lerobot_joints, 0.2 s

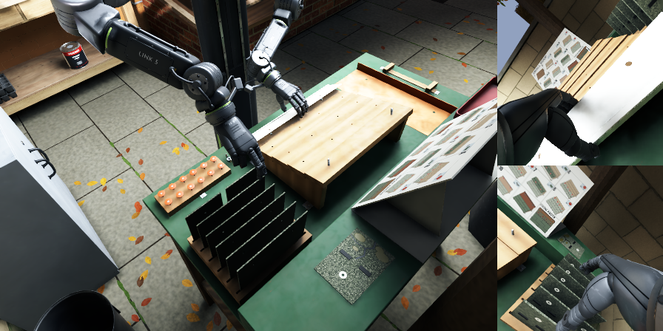R joints 73 80 -98 107 51 -37 47, 492 -393 1065, 0 0 -100, 100 0 0, 81, tips 13 -11 103, 20 89 104, 5 90 105, -8 34 56, -18 32 50. L joints -9 4 -65 88 -70 -69 83, 308 -48 882, 41 12 -91, -91 0 -41, 62, tips 13 -1 104, 18 -78 105, 4 -74 105, -10 -79 102, -24 -75 92. Torso joints 926. Base. Camera 892 -677 1625, -53 38 -76, 65 75 -8
{"right_j1.pos": 73.2, "right_j2.pos": 80.3, "right_j3.pos": -98.0, "right_j4.pos": 106.9, "right_j5.pos": 51.0, "right_j6.pos": -37.4, "right_j7.pos": 47.2, "right_grip.pos": 100, "right_thumb_x.pos": 12.7, "right_thumb_y.pos": -10.6, "right_thumb_z.pos": 103.2, "right_index_x.pos": 19.8, "right_index_y.pos": 88.9, "right_index_z.pos": 104.3, "right_middle_x.pos": 5.3, "right_middle_y.pos": 89.7, "right_middle_z.pos": 105.3, "right_ring_x.pos": -8.2, "right_ring_y.pos": 33.9, "right_ring_z.pos": 55.5, "right_little_x.pos": -17.8, "right_little_y.pos": 32.4, "right_little_z.pos": 50.3, "left_j1.pos": -9.4, "left_j2.pos": 3.9, "left_j3.pos": -64.6, "left_j4.pos": 88.0, "left_j5.pos": -70.0, "left_j6.pos": -69.4, "left_j7.pos": 82.9, "left_grip.pos": 77, "left_thumb_x.pos": 12.7, "left_thumb_y.pos": -1.4, "left_thumb_z.pos": 104.3, "left_index_x.pos": 17.9, "left_index_y.pos": -78.0, "left_index_z.pos": 104.9, "left_middle_x.pos": 3.6, "left_middle_y.pos": -73.7, "left_middle_z.pos": 105.2, "left_ring_x.pos": -10.4, "left_ring_y.pos": -78.6, "left_ring_z.pos": 101.9, "left_little_x.pos": -23.5, "left_little_y.pos": -75.3, "left_little_z.pos": 91.7, "t1.pos": 926.0, "forward.pos": 0.0, "left.pos": 0.0, "turn_left.pos": 0.0}

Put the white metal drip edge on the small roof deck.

{"right_j1.pos": 73.2, "right_j2.pos": 80.3, "right_j3.pos": -98.0, "right_j4.pos": 106.9, "right_j5.pos": 51.0, "right_j6.pos": -37.4, "right_j7.pos": 47.2, "right_grip.pos": 100, "right_thumb_x.pos": 12.5, "right_thumb_y.pos": -10.3, "right_thumb_z.pos": 103.3, "right_index_x.pos": 19.9, "right_index_y.pos": 89.0, "right_index_z.pos": 104.3, "right_middle_x.pos": 4.8, "right_middle_y.pos": 89.7, "right_middle_z.pos": 105.3, "right_ring_x.pos": -8.4, "right_ring_y.pos": 33.9, "right_ring_z.pos": 55.7, "right_little_x.pos": -17.2, "right_little_y.pos": 32.5, "right_little_z.pos": 50.9, "left_j1.pos": -9.4, "left_j2.pos": 3.8, "left_j3.pos": -64.6, "left_j4.pos": 88.0, "left_j5.pos": -70.0, "left_j6.pos": -69.5, "left_j7.pos": 82.8, "left_grip.pos": 80, "left_thumb_x.pos": 12.7, "left_thumb_y.pos": -0.6, "left_thumb_z.pos": 104.4, "left_index_x.pos": 17.9, "left_index_y.pos": -79.9, "left_index_z.pos": 104.9, "left_middle_x.pos": 3.6, "left_middle_y.pos": -76.7, "left_middle_z.pos": 105.2, "left_ring_x.pos": -10.4, "left_ring_y.pos": -81.0, "left_ring_z.pos": 101.9, "left_little_x.pos": -23.5, "left_little_y.pos": -75.8, "left_little_z.pos": 92.0, "t1.pos": 926.0, "forward.pos": 0.0, "left.pos": -0.1, "turn_left.pos": 0.0}
